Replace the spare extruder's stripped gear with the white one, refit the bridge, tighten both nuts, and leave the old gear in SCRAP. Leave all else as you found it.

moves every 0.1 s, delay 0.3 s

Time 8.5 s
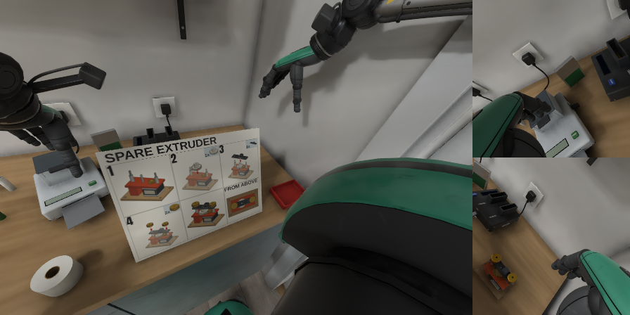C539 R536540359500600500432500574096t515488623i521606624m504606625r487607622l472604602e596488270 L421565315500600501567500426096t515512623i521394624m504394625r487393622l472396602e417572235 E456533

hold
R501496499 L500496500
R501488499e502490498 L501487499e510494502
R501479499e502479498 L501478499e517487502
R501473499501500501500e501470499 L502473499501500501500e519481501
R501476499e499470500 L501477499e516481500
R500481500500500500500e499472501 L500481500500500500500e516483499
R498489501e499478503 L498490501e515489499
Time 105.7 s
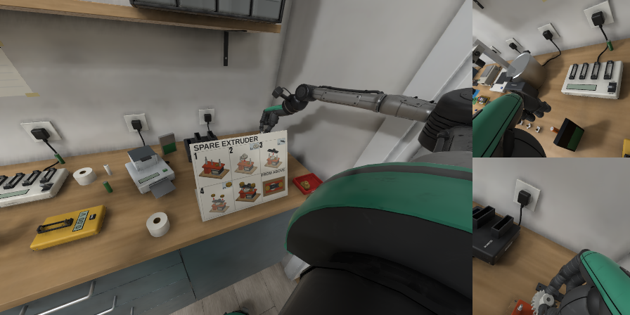C536 R537582399476596490462500593004t515534624i516560625m507545563r490543556l478541551e598525308 L367565296500600500592501460096t515512623i521394624m504394625r487393622l472396602e399569219 E458533

hold
hold
hold
hold
R499507500
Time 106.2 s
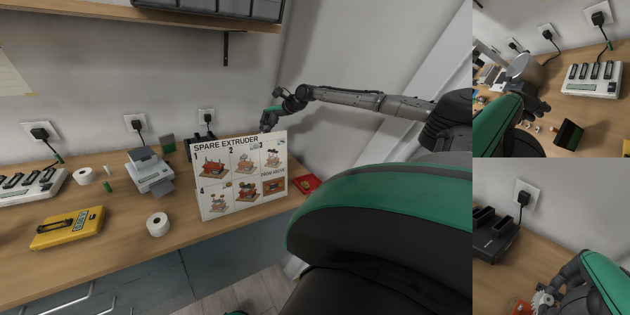C536 R537582399476597490462500593004t515534624i516560625m507545563r490543556l478541551e599525308 L367565296500600500592500460096t515512623i521394624m504394625r487393622l472396602e399569219 E458533

R500516501
R500526501
R500529502
R499527501
R500519501
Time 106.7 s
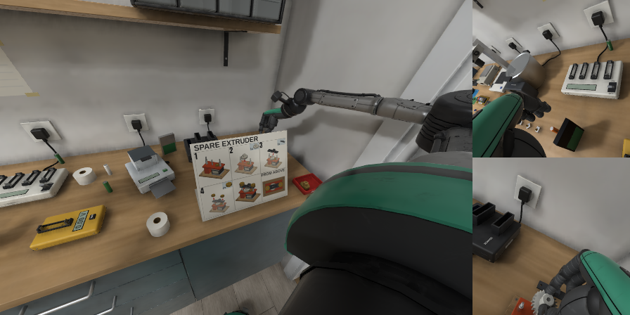C536 R537586399476597490462500593004t515534624i516560625m507545563r490543556l478541551e599526309 L367565296500600500592500460096t515512623i521394624m504394625r487393622l472396602e400569220 E458533

R500510500
hold
hold
hold
hold
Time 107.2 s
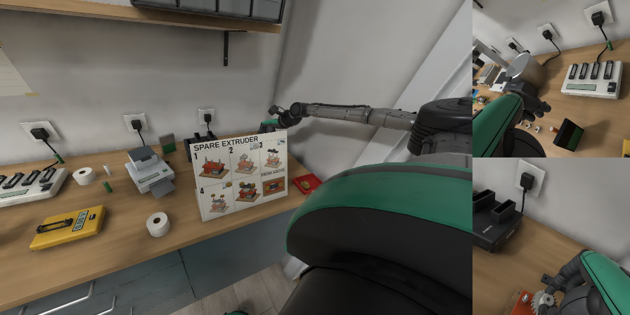C536 R537596400476596490462500593004t515534624i516560625m507545563r490543556l478541551e598529310 L367565296500600500592500460096t515512623i521394624m504394625r487393622l472396602e400569219 E458533

hold
R501500500
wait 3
R500502501500498500500
R500505502500497500500
R500506501
R500506500
R500506500
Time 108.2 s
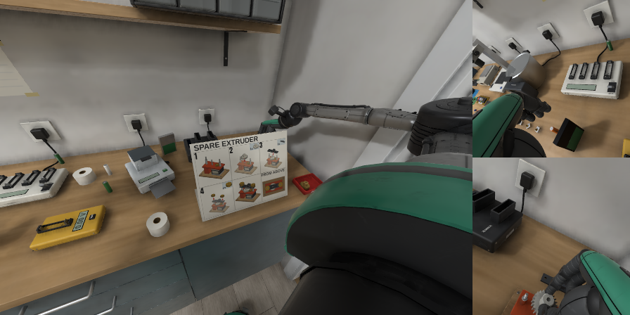C536 R537596400476597490461500592004t515534624i516560625m507545563r490543556l478541551e598530311 L367565296500600500592500460096t515512623i521394624m504394625r487393622l472396602e400569219 E458533

R500507500
R500505500
hold
hold
hold
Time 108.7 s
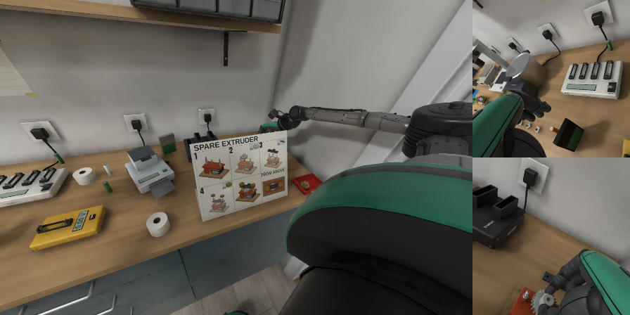C536 R537600400476596489460500592004t515534624i516560625m507545563r490543556l478541551e597532312 L367565296500600500592500460096t515512623i521394624m504394625r487393622l472396602e400569219 E458533

R500502499501498500500
R500505500
R500507500500497500500
R500508500
R500508499
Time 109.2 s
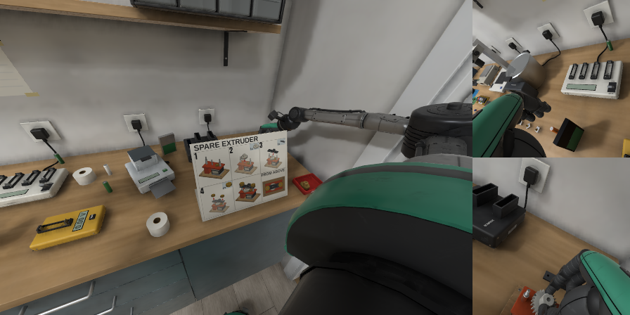C536 R537601400476597489459500591004t515534624i516560625m507545563r490543556l478541551e597532312 L367565296500600500592500460096t515512623i521394624m504394625r487393622l472396602e400569219 E458533

R500508500
R500507500
R501506500
R501504500
hold
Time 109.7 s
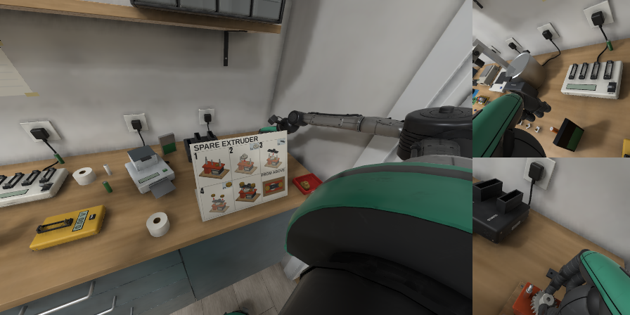C536 R537605400476597489457500590004t515534624i516560625m507545563r490543556l478541551e597535313 L367565296500600500592500460096t515512623i521394624m504394625r487393622l472396602e400569219 E458533

hold
R500501500t500505499i501493498
R500500499t500499500i500499500
Ri500501500
R501498500t500499500i500502500
R501493500t500498500i500502500
R500485501t500497500i500502500
R500479505501500499500t500493500i500506500m500498503r500500503l500500502
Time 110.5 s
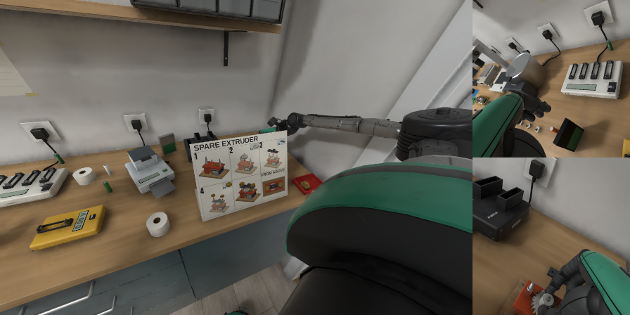C536 R537606400476597489457500590006t515532624i516562626m507545563r490543556l478541551e597535313 L367565296500600500592500460096t515512623i521394624m504394625r487393622l472396602e400569219 E458533

R500477512501501497500m500497504r500499504l500499503
R501481527501502497500m499499507r500498507l501498506
R502488541502502497500m499500506
R503502547502502496500m499501506r499500504l500500503
R502514543502503495500m500501504r500500502l500500502
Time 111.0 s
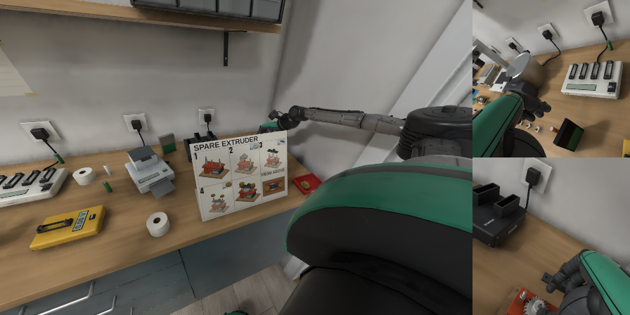C536 R537599402478597490457500590014t515526624i516567626m507543566r490542558l478541553e596534313 L367565296500600500592500460096t515512623i521394624m504394625r487393622l472396602e399569220 E458533

R500527531502503495500m500500502r500500502l500500502
R499533520502502496500m500501502
R500531509502501497500m500500501r500500502
R500523504502501498500r500499501
R501513501
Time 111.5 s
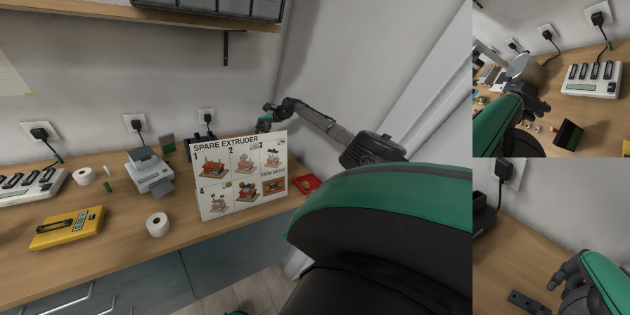C536 R539601422484598493461501592016t515525624i516569626m506543573r490541564l479540558e582554323 L367565296500600500592500460096t515512623i521394624m504394625r487393622l472396602e400569219 E458533

hold
hold
hold
R500505499
R499510499
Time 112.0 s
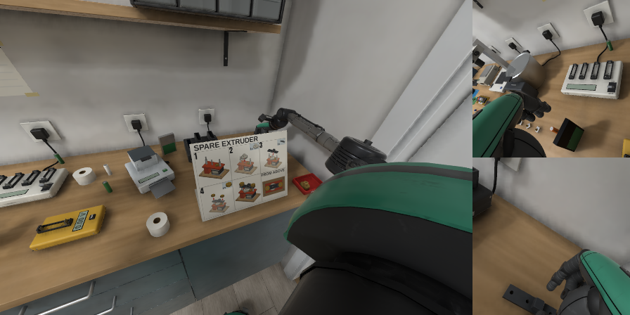C536 R539612425487599494462500592016t515525624i516569626m506543574r490540566l479540559e578559325 L367565296500600500592500460096t515512623i521394624m504394625r487393622l472396602e400569219 E458533

R499512499500499500500
R500510500
R500509500
R500508500
R500505500
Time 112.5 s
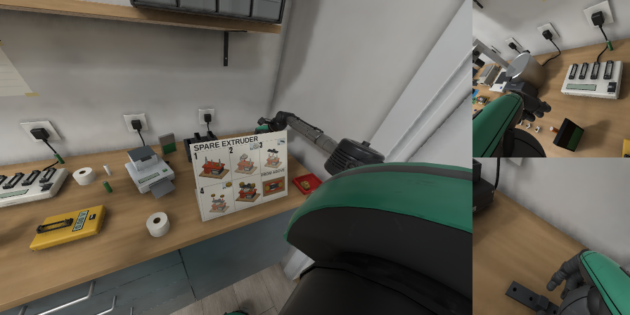C536 R539616425487599494461500592016t515525624i516569626m506543574r490540566l479540559e577560325 L367565296500600500592500460096t515512623i521394624m504394625r487393622l472396602e400569219 E458533

hold
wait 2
Rt500505500i500494500
hold
Rt500505500i500494500
Rt500504500i500494500
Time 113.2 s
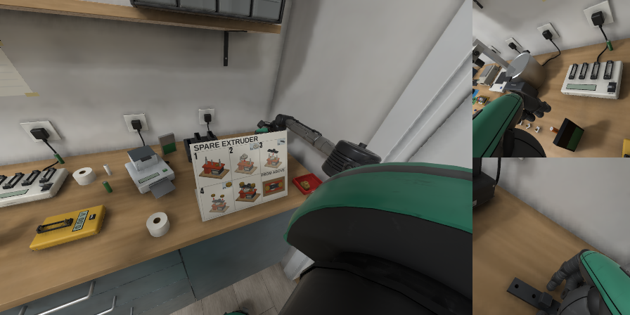C536 R539618425487599494461500592016t515525624i516569626m506543574r490540566l479540559e576561325 L367565296500600500592500460096t515512623i521394624m504394625r487393622l472396602e400569219 E458533

Rt500504500i500494500
Rt499504500i500494500
Rt499500500i500497499
Rt500504499i501494498
Rt501509497i502490496m500500497r500500498l500500498
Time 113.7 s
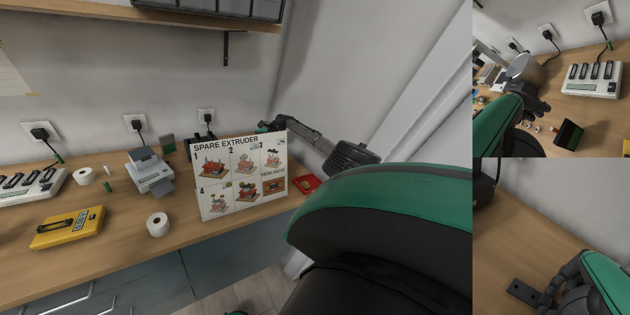C536 R539618425487599494461500592005t515531625i516560626m506543574r490540566l479540559e576561325 L367565296500600500592500460096t515512623i521394624m504394625r487393622l472396602e400569219 E458533

Rt502513496i502489496r500500497
R500496499m500500497l501500497
R500490499i501489496m500500497r500500497
R500480499m500500497r500500497l501501498
R500470499m500500497l500500498
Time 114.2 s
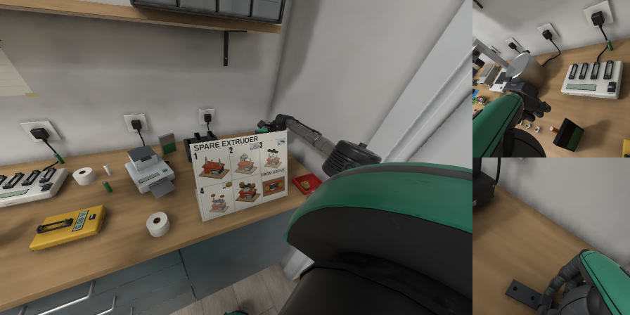C536 R539618425487599494461500592004t515532624i516558625m506543572r490540564l479540558e576561325 L367565296500600500592500460096t515512623i521394624m504394625r487393622l472396602e400569219 E458533

R501461496m500500497r500500497l500500498
R501455490500501500500
R503459480m500500497r500501497l500501498
R504470470
R504484462m500500497l500501498
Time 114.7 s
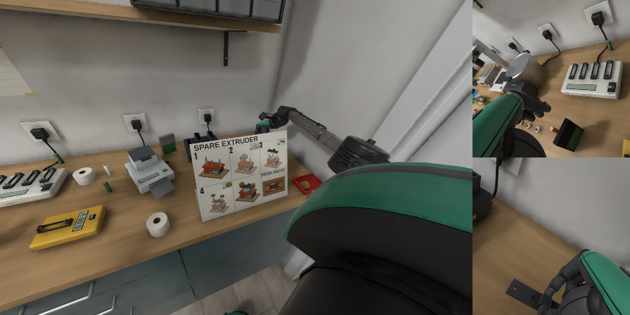C536 R539607424487599495461500592004t515532624i516558625m506544568r490540560l479540554e579557324 L367565296500600500592500460096t515512623i521394624m504394625r487393622l472396602e400569219 E458533

R503494458r499501498e530446474
R503501462e521453476
R503504472m500501498r500501499l500501499
R502505484
Rm500501499r500502499
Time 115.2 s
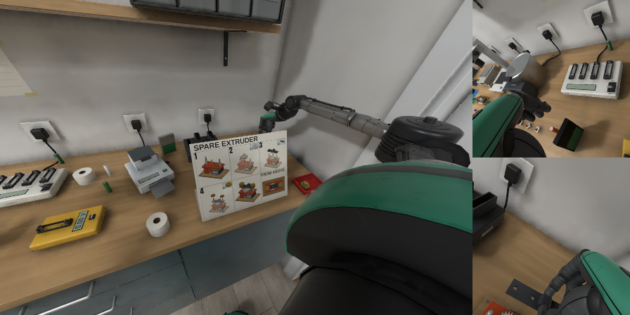C536 R540594409488599496462499593004t515532624i516558625m506544564r490541557l479541552e595537315 L367565296500600500592500460096t515512623i521394624m504394625r487393622l472396602e399569220 E458533

hold
hold
R500499499
hold
hold
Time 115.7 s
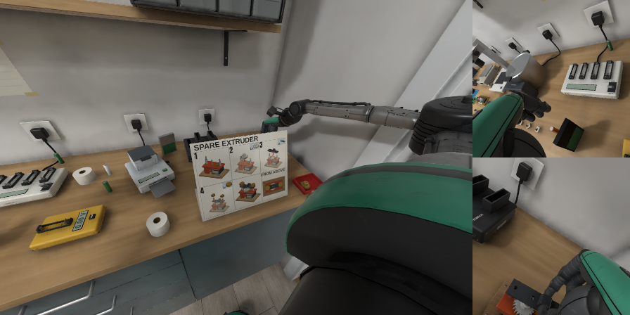C536 R541595401487599495462500593004t515532624i516558625m506545562r490543556l478542551e598529310 L367565296500600500592500460096t515512623i521394624m504394625r487393622l472396602e399569219 E458533

R499500501500501500500
R499501502
R499502502
R500503501
R500505500
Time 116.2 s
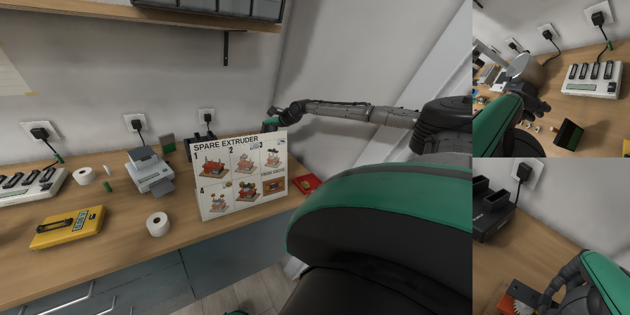C536 R541595401487599495463500593004t515532624i516558625m507545562r490543556l478542551e598529310 L367565296500600500592500460096t515512623i521394624m504394625r487393622l472396602e400569220 E458533

R500506500
R500504500
R500502499
hold
hold
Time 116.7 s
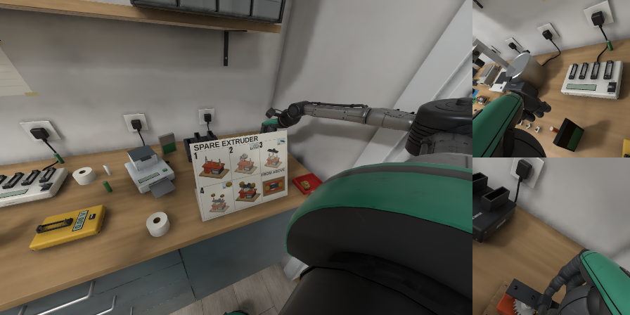C536 R541597402487599495463500593004t515532624i516558625m507545562r490543556l478542551e598530311 L367565296500600500592500460096t515512623i521394624m504394625r487393622l472396602e400569220 E458533

R500503500
R500506500
R500507500
R500506500
R500504499
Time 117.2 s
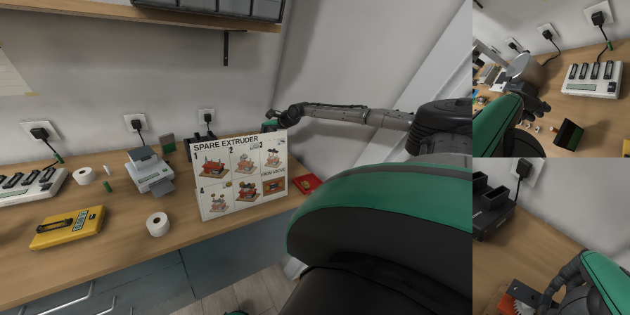C536 R541598402487599495463500593004t515532624i516558625m507545562r490543556l478542551e598530311 L367565296500600500592500460096t515512623i521394624m504394625r487393622l472396602e400569219 E458533

hold
hold
hold
R500500500t501506499i501494499
R500499500t500499500i500499500
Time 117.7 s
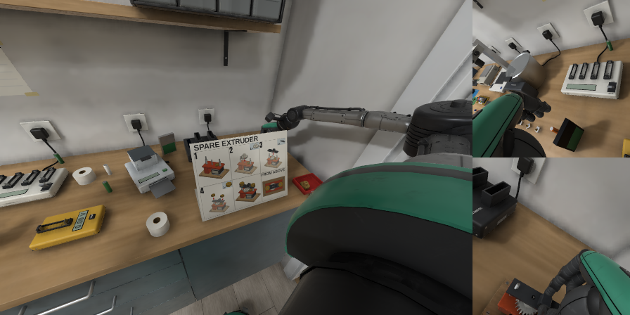C536 R541601402487599495463500593004t515532624i516558625m507545563r490543556l478542551e597531311 L367565296500600500592500460096t515512623i521394624m504394625r487393622l472396602e399569219 E458533

Ri500501500
R500497500t500498500i500501500
R500492500t500498500i500502500
R500485500t500497500i499503500
R500481499t500493500i499509499m500499504r500499504l500499503
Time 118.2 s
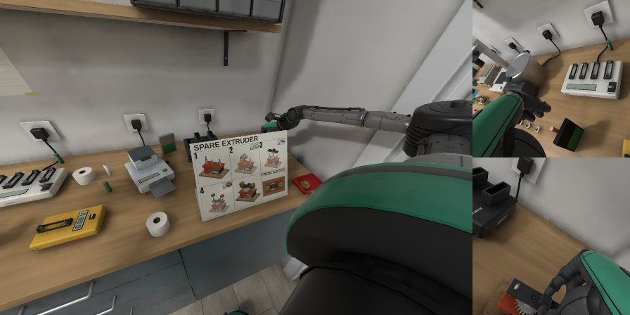C536 R541601402487599495463500593007t515531624i516560626m507545563r490543556l478542551e597531311 L367565296500600500592500460096t515512623i521394624m504394625r487393622l472396602e400569219 E458533

R500482499t500494500
R500488500t500496500m500499508r500498507l501498506
Rm500500505l500499503
Rm500500503r500500504l500500503
Rm500500502r500500502l500500502
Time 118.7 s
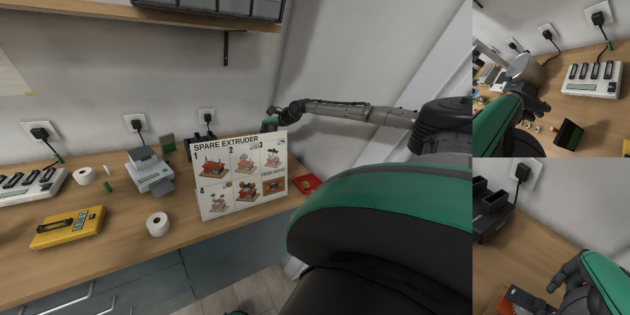C536 R541593402487599495463500593017t515524624i515568625m507544566r490542559l478541553e598529310 L367565296500600500592500460096t515512623i521394624m504394625r487393622l472396602e400569220 E458533

Rm500499503r500500502
Rt500496501i501505501m499499507
Rt500486502i500517502m499504525
Rt500474501i506528501m498527545l501499501
Rt500470498i506527499m498552546r500499501
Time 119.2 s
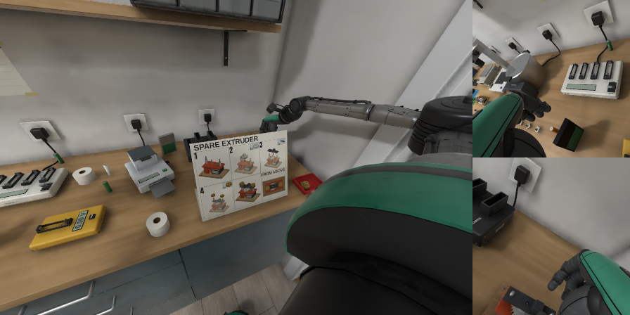C536 R541593402487599495463500593018t515524624i515570625m507543571r490541564l478540558e598529310 L367565296500600500592500460096t515512623i521394624m504394625r487393622l472396602e400569219 E458533

Rt500477497i506520497m500551530
Ri505509498m502537508l500500501
Ri503504499m502520500
hold
R501500501t500502501i500498501m501496500
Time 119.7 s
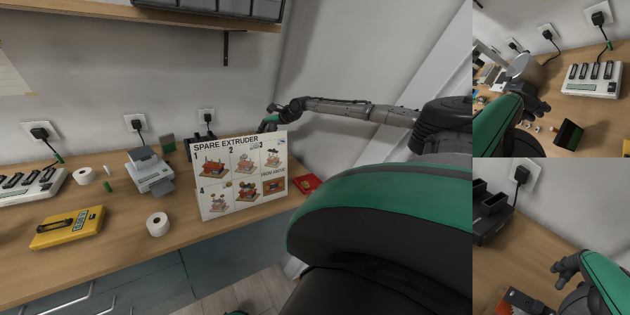C536 R541593402487599495463500593086t515493624i521602625m504586625r490540566l479539559e598529310 L367565296500600500592500460096t515512623i521394624m504394625r487393622l472396602e400569219 E458533

R504500506t500508501i500492501m500488500
R509501513t500513501i500488501m500488500
R515502522500500499500t500513501i500488500m500488500
R519504529i500489500m500488500
R521507533500500498500i500489500m500488500
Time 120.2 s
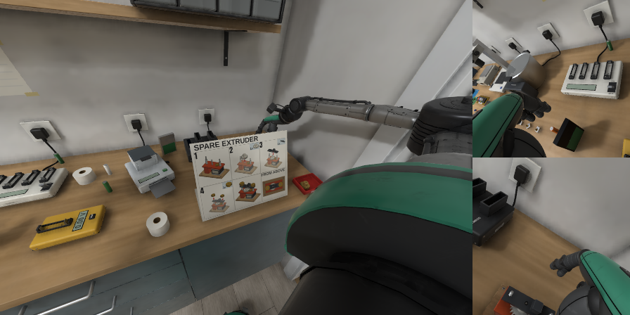C536 R541593403487599495463500593095t515490624i523602625m506598625r490540566l479539560e598529311 L367565296500600500592500460096t515512623i521394624m504394625r487393622l472396602e400569220 E458533

R522512534t500502498i500488500m500488500
R520519531499501498500t500507499i500489500m500488500
R517524526t500510500i500488500m500490500
R511529518500500498500t500511500i500495500m500495500
R507530512500500498500t500511500i500494500m500497500
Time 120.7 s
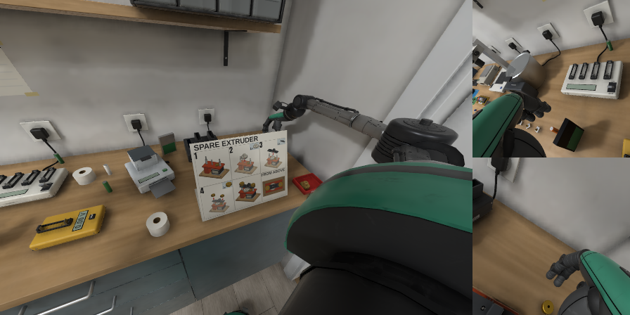C536 R551596417489599494462501593063t515504625i523583626m506580625r490540566l479539560e592544318 L367565296500600500592500460096t515512623i521394624m504394625r487393622l472396602e399569219 E458533

R504526506t500511500
R502518503t500501500m500497500
R501510501501500499500t501505499i500495499m500496499r500501498l500500498
Rt500503500i500499500m501500500r500501500l501500500
Rt500505499i500498499m500500499
